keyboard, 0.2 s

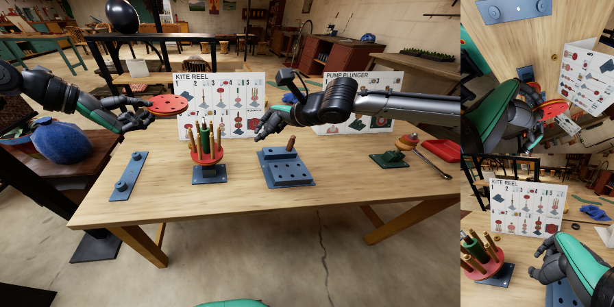R 89 272 384, -53 85 5, 9 0 100, 12, tips 16 28 125, 16 66 125, 6 43 74, -10 41 66, -21 40 60. L -213 191 381, 81 2 58, 0 -100 4, 5, tips 15 -37 124, 25 -57 125, 6 -58 125, -10 -43 56, -22 -42 51. Base. Head -5 32. Camera 1248, 1 68 74, 100 -2 0

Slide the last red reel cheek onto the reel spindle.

R> x1 L> d42 r9 s10 x5
